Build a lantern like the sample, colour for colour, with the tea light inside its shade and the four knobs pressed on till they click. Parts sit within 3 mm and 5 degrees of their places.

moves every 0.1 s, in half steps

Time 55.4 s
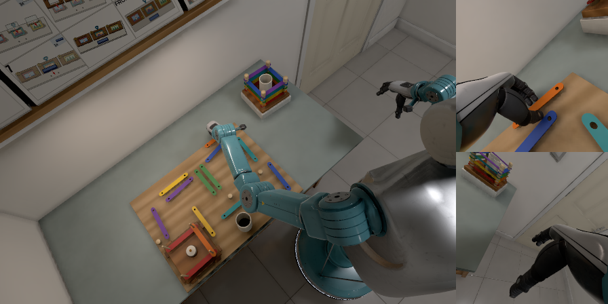C563 R626724407500600500469500595096t515488623i521606624m504606625e672722345 L455759403497600503563504423023t515472625i521434625m504434626e497704315

hold
Li500506500m500506500
Lt500497499i500502499m500501499
Lt500496498
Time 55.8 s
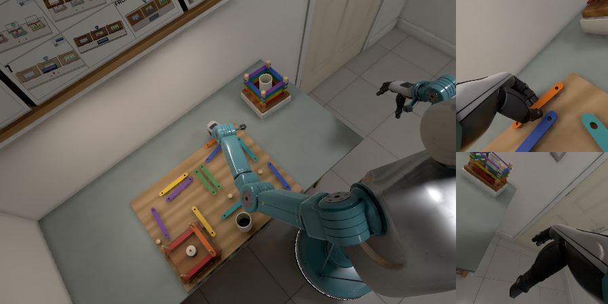C563 R626724407500600500469500595096t515488623i521606624m504606625e672722345 L455759403497600503563504423015t515468625i521438626m504438626e497704315

hold
hold
hold
L498488492500498500500
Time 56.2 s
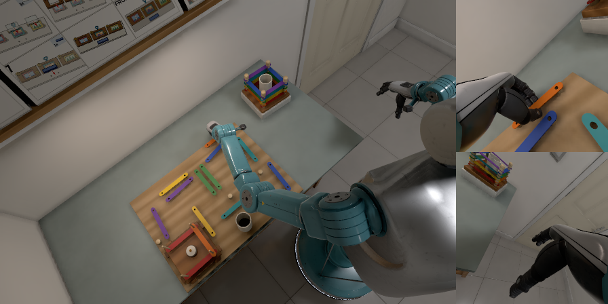C563 R626724407500600500469500595096t515488623i521606624m504606625e672722345 L455759402498600503563504423015t515467624i521437625m504437625e497704315

L494476480500494500500
L488468456500484500500
L481462433500476500500
L477458414498472499500
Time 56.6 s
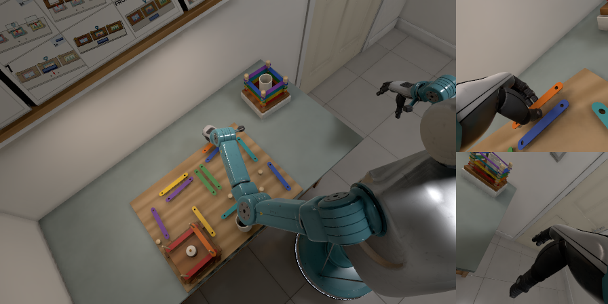C563 R626724407500600500469500595096t515488623i521606624m504606625e672722345 L452752391497600503573504432015t515467624i521437625m504437625e494706306

L474456404498468499500
L474456400500466500500
L474458400500464500500
L472458399498464499500
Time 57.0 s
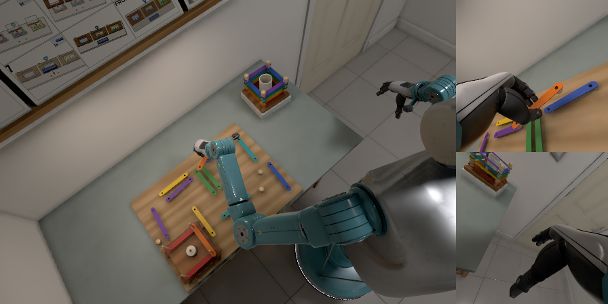C563 R626724407500600500469500595096t515488623i521606624m504606625e672722345 L446742370496600502588504452015t515467624i521437625m504437625e491707289

L472460399498464499500
L474462397498466499500
L472464396498466499500
L472464396498464499500
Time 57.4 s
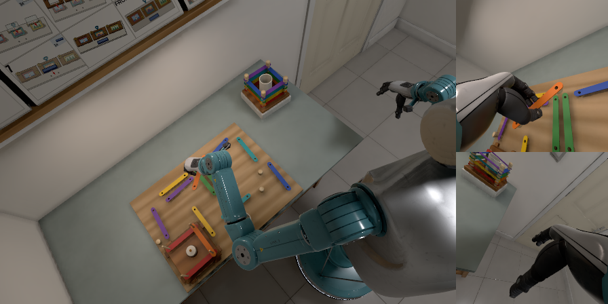C563 R626724407500600500469500595096t515488623i521606624m504606625e672722345 L440734348496600501597504476015t515467624i521437625m504437625e491705276

L472464396498464499500
L472466396498464499500
L473468394498464499500
L473470394498462499500
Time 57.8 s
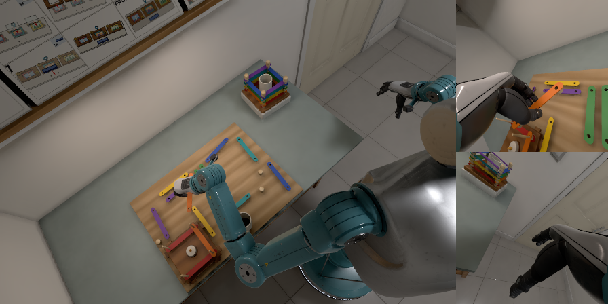C563 R626724407500600500469500595096t515488623i521606624m504606625e672722345 L435726325496600501600504503015t515467624i521437625m504437625e493704265

L473472394498462499500
L471474393498464499500
L471476393498464499500e509492468
L471480393497462501500e508490469
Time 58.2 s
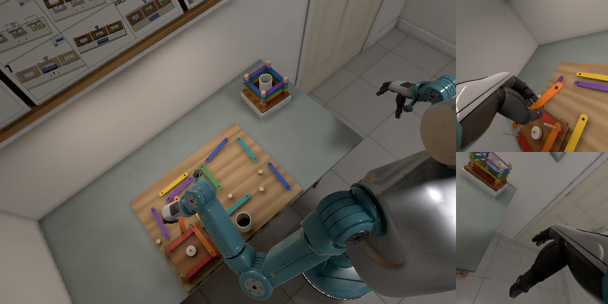C563 R626724407500600500469500595096t515488623i521606624m504606625e672722345 L429720303497600500596503529015t515467624i521437625m504437625e495703258

L471484391497462501500e509492475
L471490391500462500500e510496478
L471500393500464500500
L475514405497468501500
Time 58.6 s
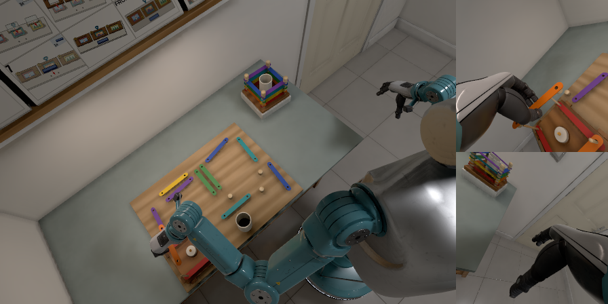C563 R626724407500600500469500595096t515488623i521606624m504606625e672722345 L423719279497600499584503554015t515467624i521437625m504437625e497702253

L481526423497474501500
L488534452500484500500
L495534478500492500500
L497520493
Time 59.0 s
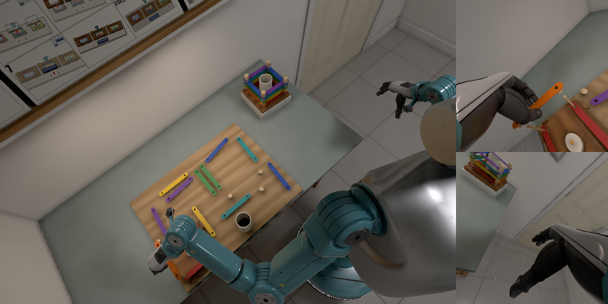C563 R626724407500600500469500595096t515488623i521606624m504606625e672722345 L420726271498600498578503563015t515467624i521437625m504437625e500704252

hold
L500502500
hold
hold
hold
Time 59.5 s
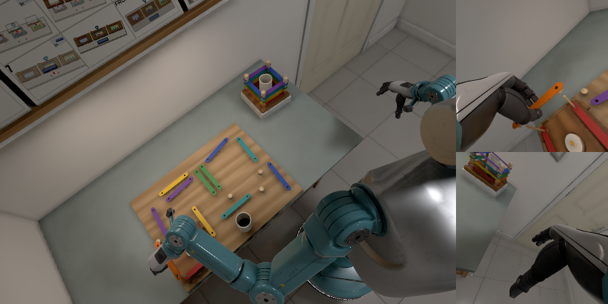C563 R626724407500600500469500595096t515488623i521606624m504606625e672722345 L420726270497600498578503563015t515467624i521437625m504437625e500704252

L503512502
L505524503500502500500
L503522502
L502516501500502500500
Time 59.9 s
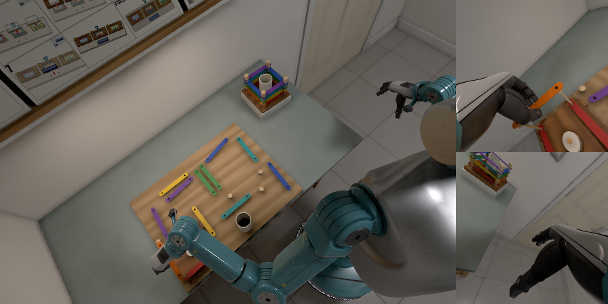C563 R626724407500600500469500595096t515488623i521606624m504606625e672722345 L421730271497600498578503562015t515467624i521437625m504437625e502705252

L502516501
L500518500
hold
hold
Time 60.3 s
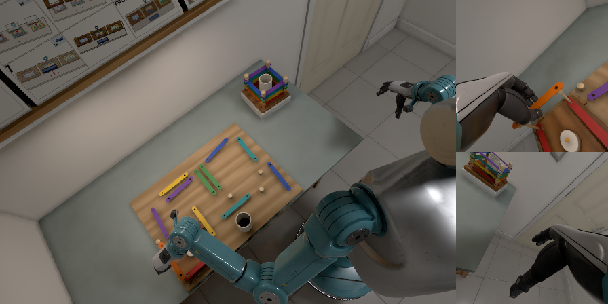C563 R626724407500600500469500595096t515488623i521606624m504606625e672722345 L421733271497600498579503562015t515467624i521437625m504437625e503706252

L500500500
Le500496493
hold
hold
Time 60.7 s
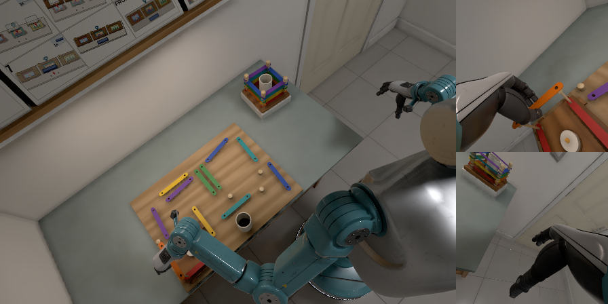C563 R626724407500600500469500595096t515488623i521606624m504606625e672722345 L421733271497600498579503562015t515467624i521437625m504437625e503706251

L500514500
L500530500
L500548500
L500560500
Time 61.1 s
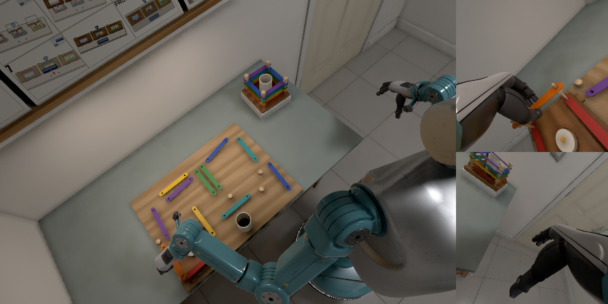C563 R626724407500600500469500595096t515488623i521606624m504606625e672722345 L421740271498600498579503562015t515467624i521437625m504437625e505707252

L500562500
L500554500
L502540501
L500522500
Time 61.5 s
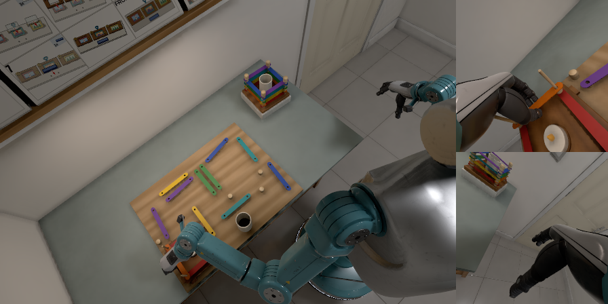C563 R626724407500600500469500595096t515488623i521606624m504606625e672722345 L421751271498600498579503562015t515467624i521437625m504437625e507710254

L500510500
hold
Li499503499m500502499
hold
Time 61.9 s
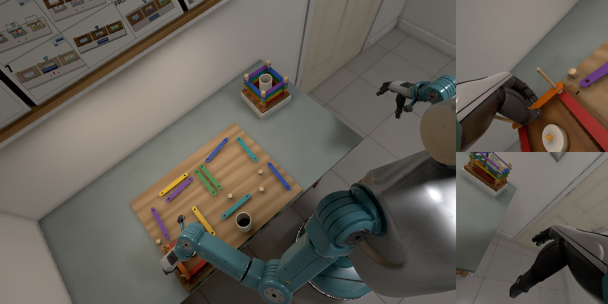C563 R626724407500600500469500595096t515488623i521606624m504606625e672722345 L421751271497600498579503562015t515468624i521438625m504438625e508710254

Lt500498500i500502500
Lt500499500i501500500m501500500
Lt500500499i501499500m500499500
L500486500t500501500i500498500m500498501
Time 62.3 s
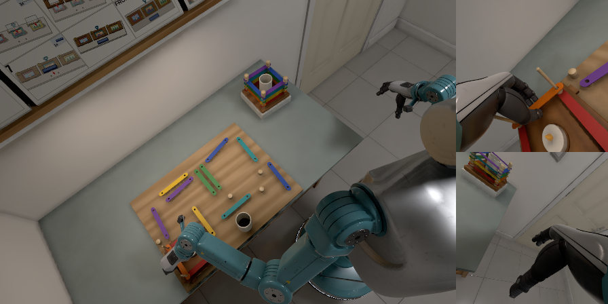C563 R626724407500600500469500595096t515488623i521606624m504606625e672722345 L421751271497600498579503562017t515468624i522437625m504437625e508710254

L500466500t500502500i500498500m500497500
L500440500t500503500i500497500m500497500e487482487
L500420504500504500500t500503500i500499500e479476484
L496420524500514500500i500499500
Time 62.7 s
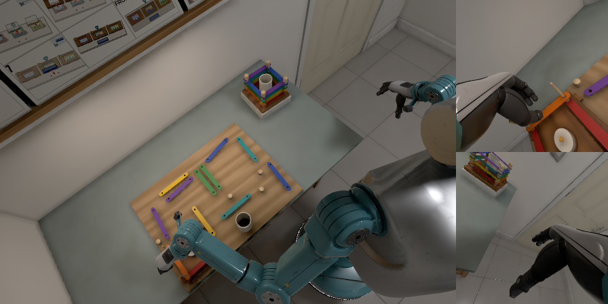C563 R626724407500600500469500595096t515488623i521606624m504606625e672722345 L421737272497600498580504560023t515471624i522434625m504434625e505707252

L494432546498526499500
L493456562498534499500t500501500
L492478568500536500500
L492494568500538500500
